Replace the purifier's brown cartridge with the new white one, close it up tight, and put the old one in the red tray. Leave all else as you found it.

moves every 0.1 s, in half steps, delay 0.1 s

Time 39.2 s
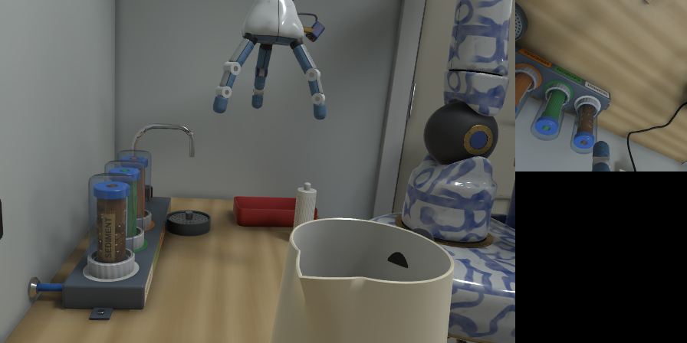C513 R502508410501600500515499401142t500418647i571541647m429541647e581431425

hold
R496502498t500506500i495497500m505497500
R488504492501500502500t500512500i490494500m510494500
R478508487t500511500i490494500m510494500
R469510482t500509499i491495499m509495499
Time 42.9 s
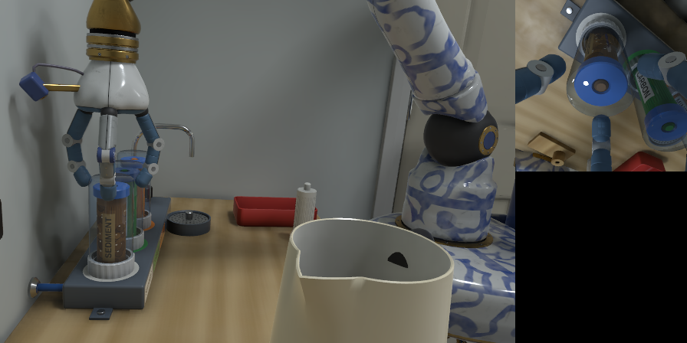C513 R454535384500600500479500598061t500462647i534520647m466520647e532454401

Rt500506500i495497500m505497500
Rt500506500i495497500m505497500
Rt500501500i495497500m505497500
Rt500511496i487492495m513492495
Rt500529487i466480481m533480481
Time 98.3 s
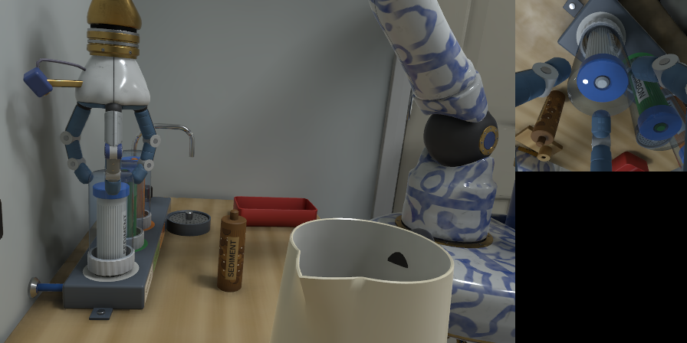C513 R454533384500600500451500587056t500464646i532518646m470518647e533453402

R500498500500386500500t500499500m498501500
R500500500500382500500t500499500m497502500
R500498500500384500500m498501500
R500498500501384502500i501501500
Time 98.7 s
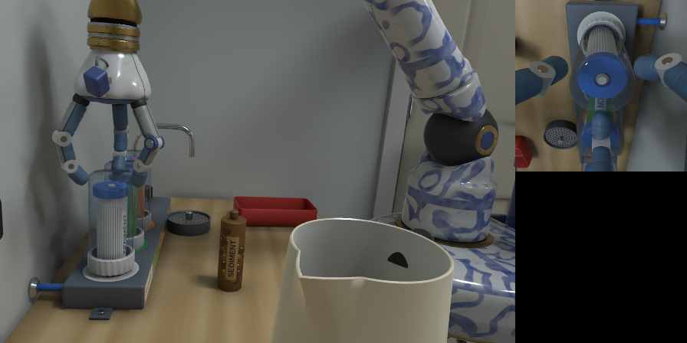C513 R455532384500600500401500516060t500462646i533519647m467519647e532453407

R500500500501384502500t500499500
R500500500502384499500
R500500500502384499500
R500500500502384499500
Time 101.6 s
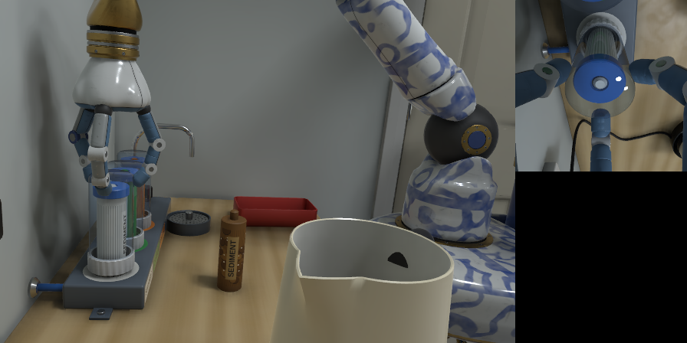C513 R454534384500600500576500435050t500466646i528517646m472516646e527455418

R501500502499616498500i482488493m520488492
R501500502499616498500
R501500502500614500500
R501502502500614500500
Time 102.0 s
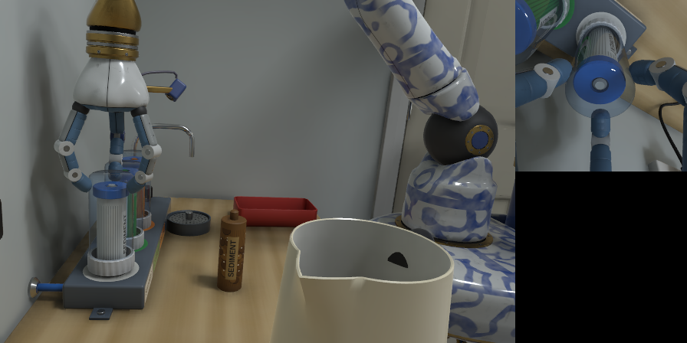C513 R454534384500600500486500401050t500466646i528517646m472516646e528454414

R501502502498618501500
R503500500497616500500
R503502500499616498500
R503502500500618500500
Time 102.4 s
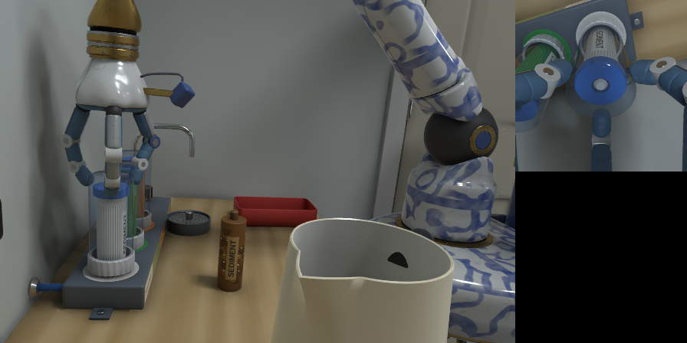C513 R454534384500600500420500440050t500467646i528517646m472517646e530454409

R503502500500614500500i482486492m521487491
R503502500497616500500
R503502500498616501500
R503502500500616500500
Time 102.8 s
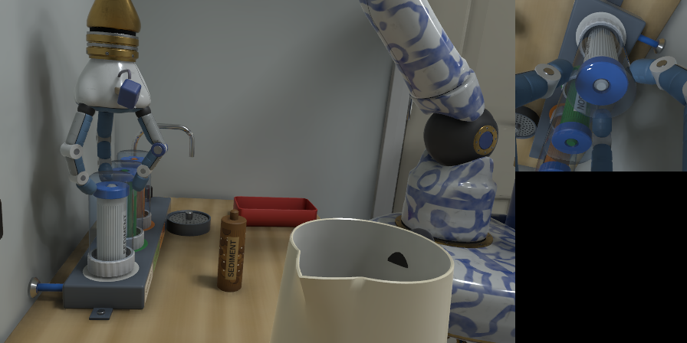C513 R454535384500600500403500525050t500467646i529517646m473517646e532453405

R502502499499614498500
R502502499500614500500i480487491m518486491
R502502499500608500500
R502502499500566500500
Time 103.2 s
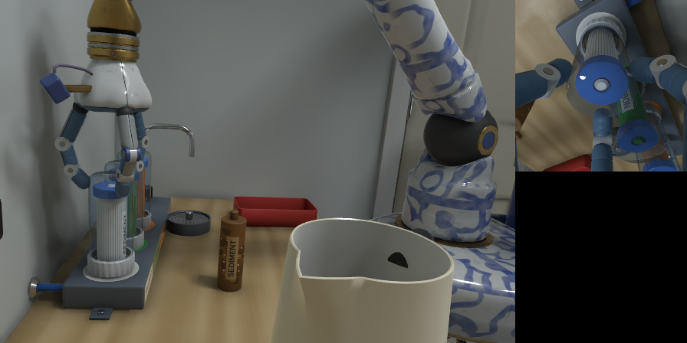C513 R454535384500600500457500590050t500466646i529516646m473517646e533454401

hold
hold
R500500500500500500500
hold
Rt500512496i484491494m514490494
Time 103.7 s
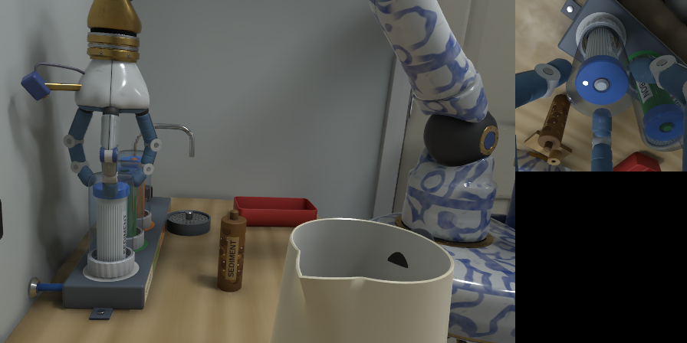C513 R454535384500600500476500597051t500466646i530517646m473517646e533454400

Rt500504499i495497499m505496499
Rt500499500i501500500m500501500
R502498499t500499500i501500500m499501500
R500494500500492500500t500498500i501500500m499501500
R500490500500450500500t500498500i501500500m498500500
R500488500501406502500t500497500i502501500m498501500
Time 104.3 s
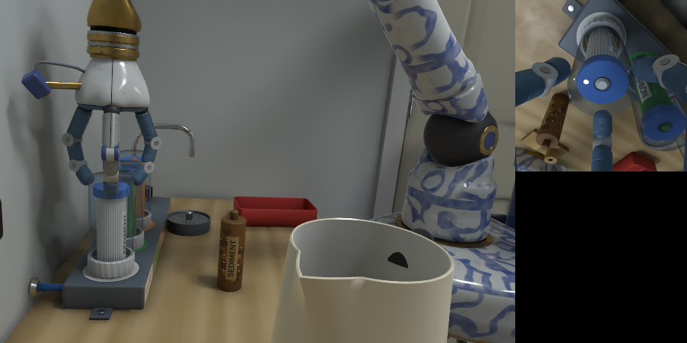C513 R454534384500600500460500592056t500463646i532518647m471518647e533454401

R500492500501390502500t500499500i502501500
R500498500500388500500m497501500
R500500500502386499500t500499500
R500500500502384499500
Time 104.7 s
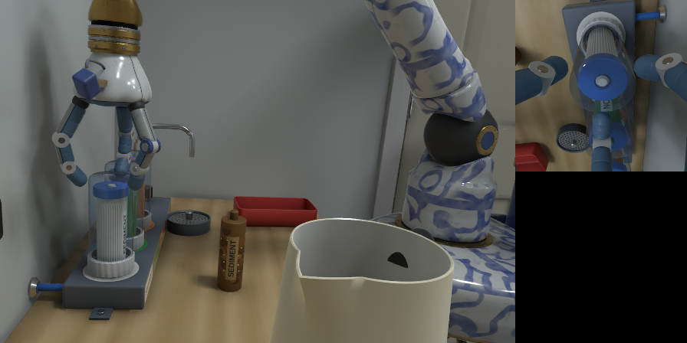C513 R454533384500600500404500529060t500462646i533519647m468519647e532453406

R500500500500384500500
R500500500500386500500m499500500
R500498500502384499500
R500498500502384499500
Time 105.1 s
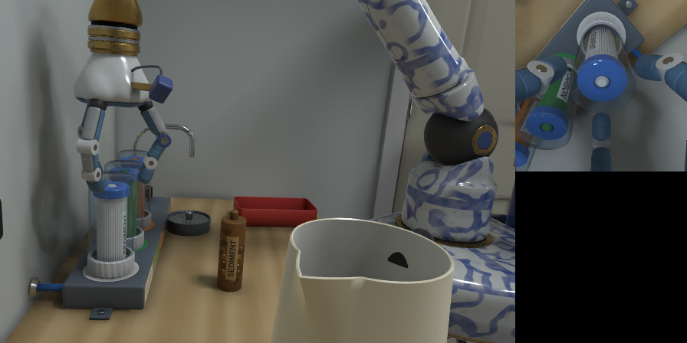C513 R455533384500600500418500443061t500461646i534519647m467519647e530453410

R500500500500386500500
R500500500500384500500
R500500500500386500500
R500500500501386502500
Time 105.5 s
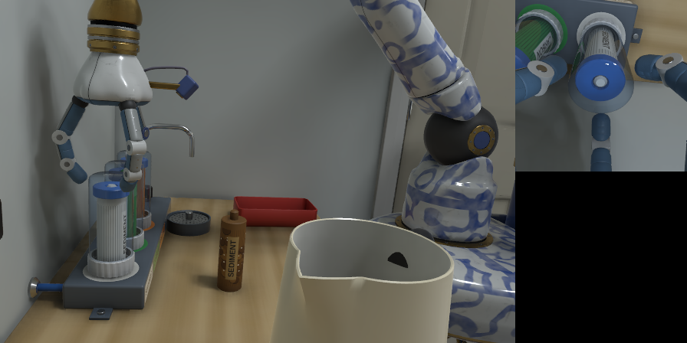C513 R454533384500600500492500400061t500461646i534519647m467519647e529454415

R500500500503386500500
R500500500502384499500
R500502500500384500500
R500504500500386500500
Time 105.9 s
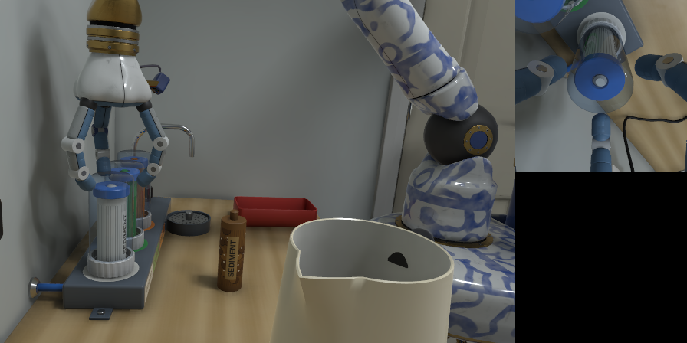C513 R454533384500600500572500431061t500461646i534519647m467519647e527455419

R500508500502386499500
R500508500502394499500
R500504500500434500500
hold
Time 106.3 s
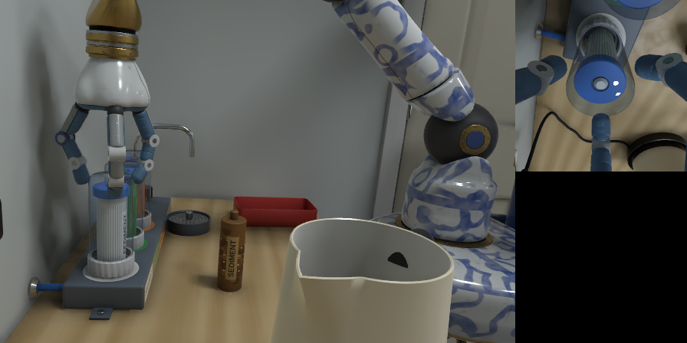C513 R454534384500600500600500496061t500461646i534519647m467519647e525456422

R500500500500498500500
hold
Rt500502500i497499500m502499500
Rt500504500i496498500m504498500
R500502500i496498500
Rt500504500i496497500m504498500
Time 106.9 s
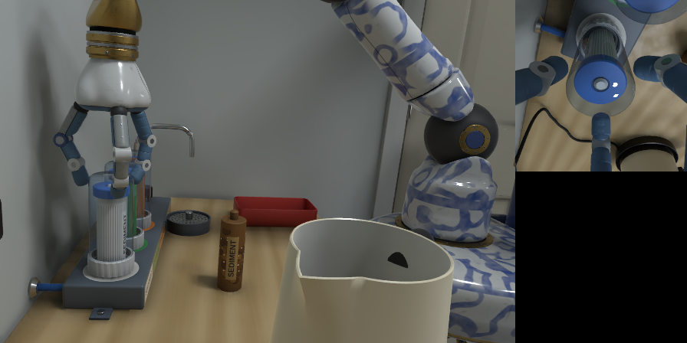C513 R454534384500600500600500496056t500464646i531518647m469518647e525457422

R500502500t500504500i499500500m504497500
Rt500507498i490494497m510494497
R501502502500506500500t500525490i468482483m531482483
R501502502498544501500t500539478i453473464m546474464
